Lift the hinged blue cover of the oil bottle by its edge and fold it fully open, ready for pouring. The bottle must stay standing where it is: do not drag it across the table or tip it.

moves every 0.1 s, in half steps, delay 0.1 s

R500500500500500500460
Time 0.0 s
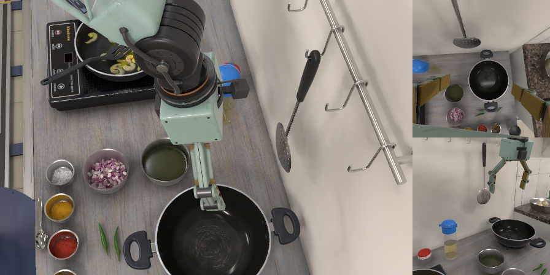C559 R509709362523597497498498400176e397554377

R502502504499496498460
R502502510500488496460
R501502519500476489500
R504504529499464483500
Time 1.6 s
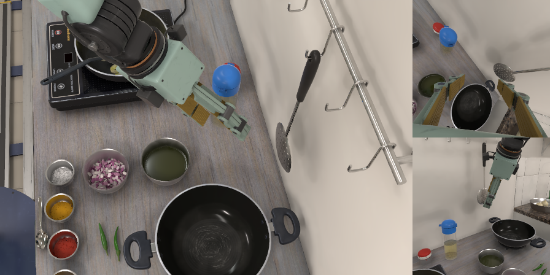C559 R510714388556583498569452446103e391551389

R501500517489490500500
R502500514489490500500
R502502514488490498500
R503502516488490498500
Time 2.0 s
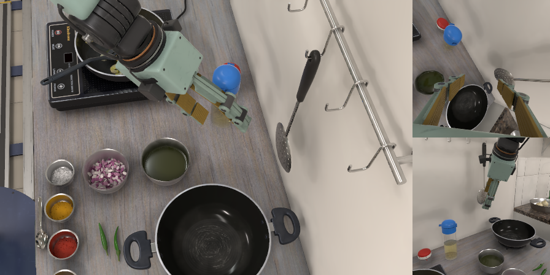C559 R511715391557582496573447456103e391551391

R501504517488490498500
R500506526480482498500
R500508541468472496500
R500512550460466497500
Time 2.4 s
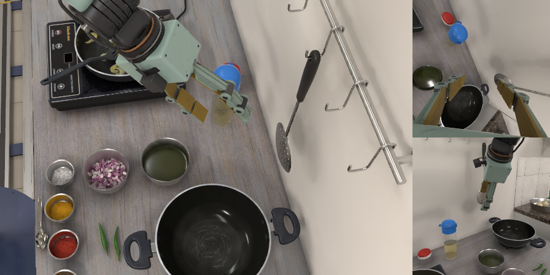C559 R511716397560580492576440475103e393552396

R500514552456466499500
R499514555454466500500
R499512559451464501500
R500514561448464505500
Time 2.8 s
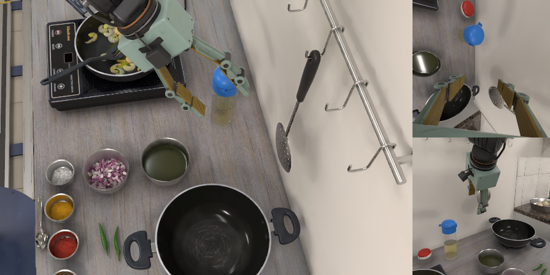C559 R510719409563575481577439517103e396555408

R501516565447466507500
R499516565446466510500
R498518568443466513500
R498518572442468516500
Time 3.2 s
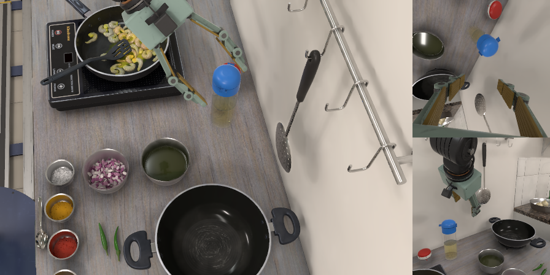C559 R510722423564570468571460558103e402561425

R499518574441470519500
R499518574443472520500
R497518571446476521500
R498516566452480520500
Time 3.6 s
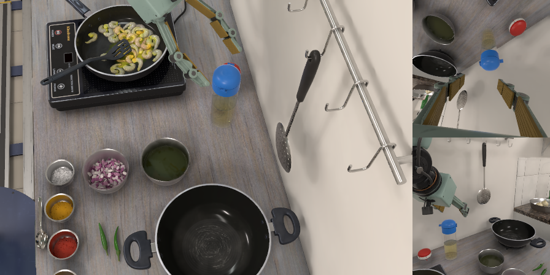C559 R510726438562563453560500580103e406571445

R497514555461484516500
R499510544471488514500
R499508529481492510500
R500504515488496507500
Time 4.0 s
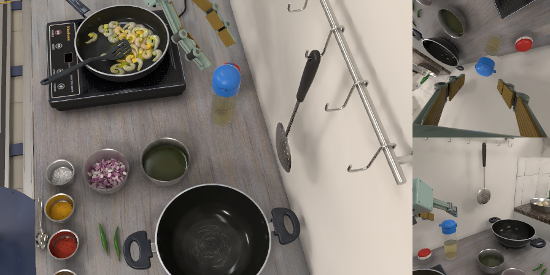C559 R509728448560558444551526582103e409579457

R501502508
hold
hold
hold
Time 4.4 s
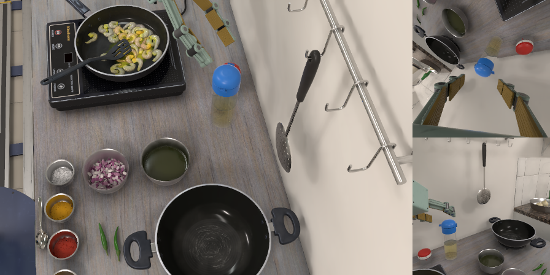C559 R509729449559557444550528582103e409580458

R508514492
R513528486499498498500
R522542480499496498500
R524546479500496500500
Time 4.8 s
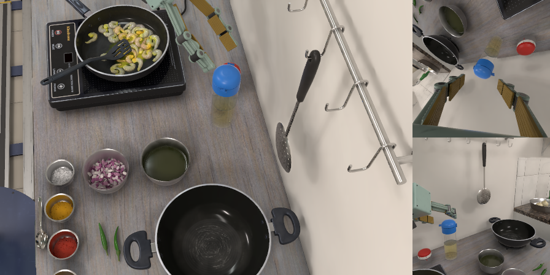C559 R512734446560557444549528582103e413584458

R524542479502496499500
R519532483
R511518489
R508512492500498500500
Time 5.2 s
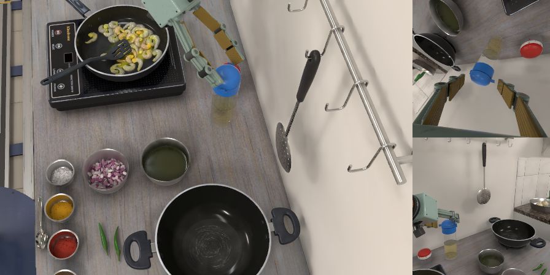C559 R516741443561557445548528583103e419588458

hold
hold
hold
hold
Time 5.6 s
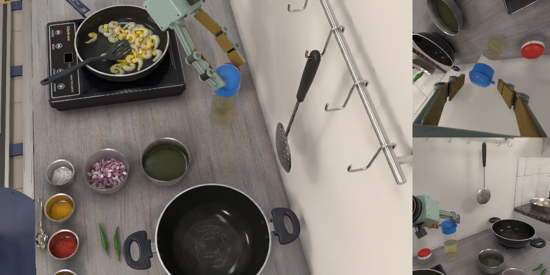C559 R516742442562557446547528583103e420589457

R500500500500500500460
hold
hold
hold
hold
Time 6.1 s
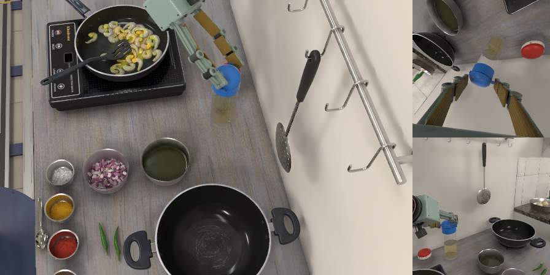C559 R516741442562557446547528583077e420588457

hold
hold
R500504500502500499500
R500506500504500500500
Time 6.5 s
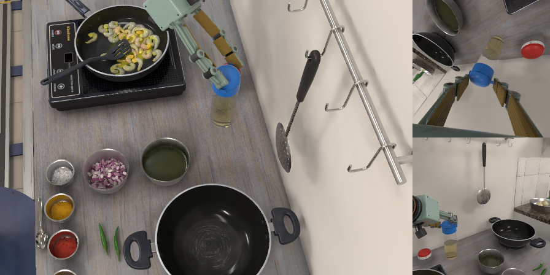C559 R516741442562557446547528583076e420589457

R502504499510500498500
R501502497518500497500
R499498498524500494500
R498494496529500492500
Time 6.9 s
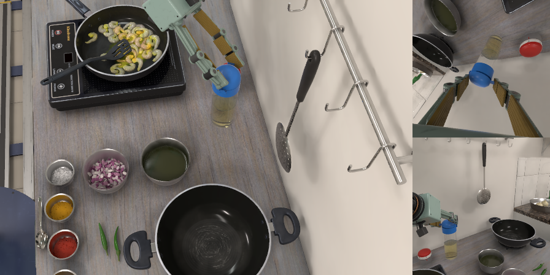C559 R516740442563560451548520585076e418585454

R499492492533500490500
R500488489539500490500
R497486488543500488500
R496488486543500488500
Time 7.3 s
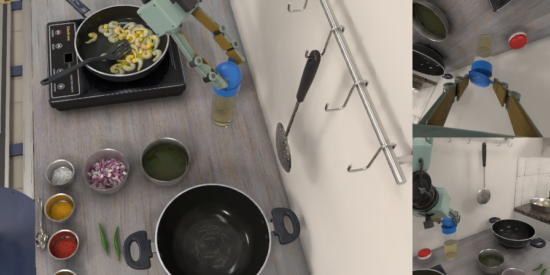C559 R516737440567567468549492587077e414575441

R496488486538500488500
R496490486537500489500
R496492484535500490500
R496494484535500490500
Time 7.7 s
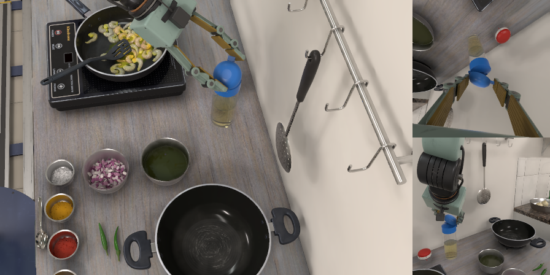C559 R515735437572568487547465581077e412569429

R496494484535500490500
R496494484535498492500
R497496484537498491500
R497498482542498491500
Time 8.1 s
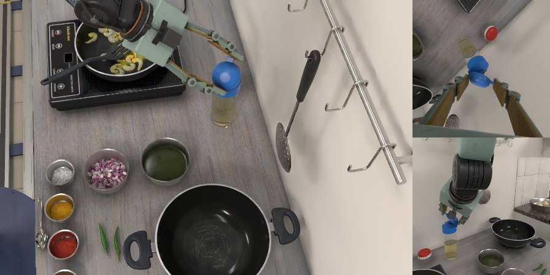C559 R514733434577563504544442569076e414568419

R496498480544498490500
R497502477548498491500
R498504475554498488500
R498508475557496487500
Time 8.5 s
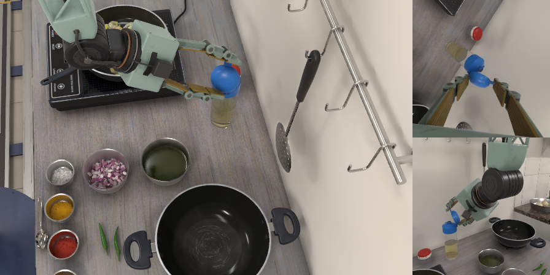C559 R513733429583551524538419544076e424573405

R497510477559496486500
R497514477557496487500
R497516477554496488500
R500518480552496489500
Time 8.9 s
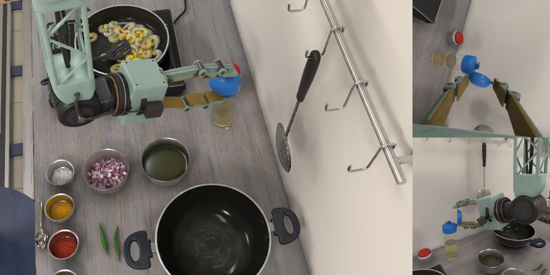C559 R511734424587528541528404507077e445592389

R501520482550496490500
R500520485545496489500
R501518487537496491500
R501516491528498495500
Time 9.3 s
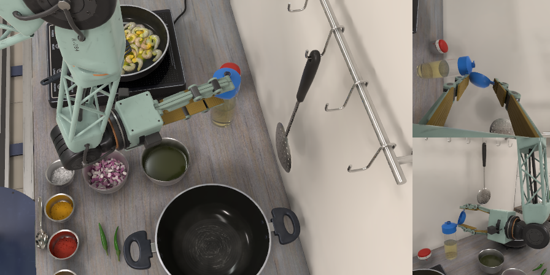C559 R511737420588504548519405474076e462618378

R501512493518500497500
R500508496510500498500
hold
hold
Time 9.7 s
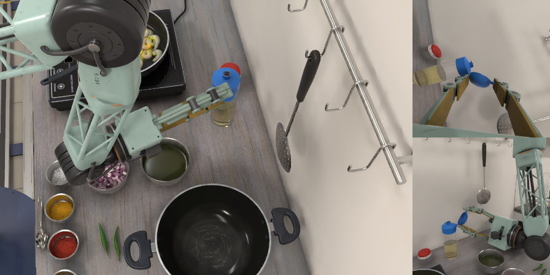C559 R510738419587497549517408464076e466627375

R503504501498500501527
R502504499
hold
hold
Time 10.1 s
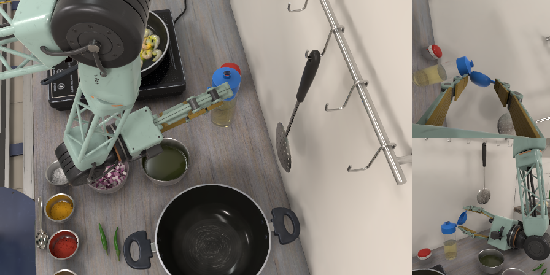C559 R511739419587497549517408464098e466627375

hold
hold
hold
R491498495498500501500
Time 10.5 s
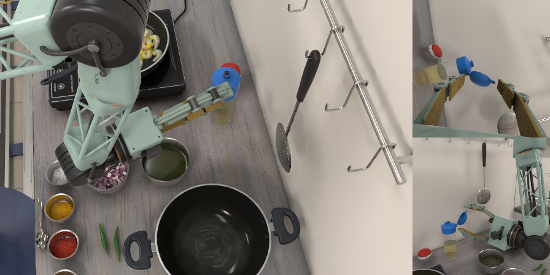C559 R511739419587498549517408464104e466626375

R480498489499498503500
R460496478495488509500
R444494470491476515500
R432480462489468515500
